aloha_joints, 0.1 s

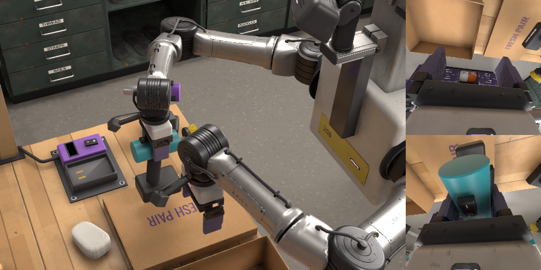R joints 88 44 -77 107 92 -102 63, 502 -202 1122, 0 0 -100, 0 -100 0, 56. L joints 106 28 -85 95 105 -101 69, 514 98 1224, 0 0 -100, 0 -100 0, 94. Torso joints 372. Base. Camera 855 824 2202, -31 -65 -69, -91 41 2
[1.844, 0.491, -1.476, 1.653, 1.834, -1.769, 1.200, 1.00, 1.542, 0.765, -1.344, 1.868, 1.609, -1.773, 1.102, 0.59, 0.372, 0.000, 0.000, 0.000]

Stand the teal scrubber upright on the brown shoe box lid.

[1.842, 0.490, -1.477, 1.653, 1.832, -1.768, 1.201, 1.00, 1.525, 0.709, -1.346, 1.956, 1.611, -1.762, 1.243, 0.49, 0.372, 0.000, 0.000, 0.000]
